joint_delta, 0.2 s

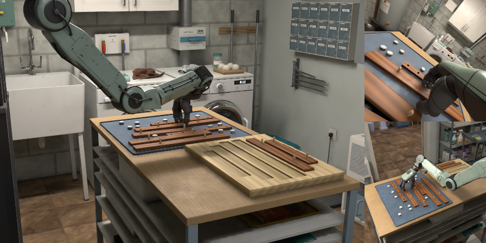R joints -19 36 68 42 -91 -72, 619 347 38, -1 11 -99, -12 99 11, 46, tips 19 24 148, 30 89 150, 8 89 150, -13 48 79. Torso joints 681. Base. Camera 27 -1492 568, 30 92 -27, 95 -31 0

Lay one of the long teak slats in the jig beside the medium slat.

R481501522471485528501t500500500i500500500m500500500r500500500 B500500500
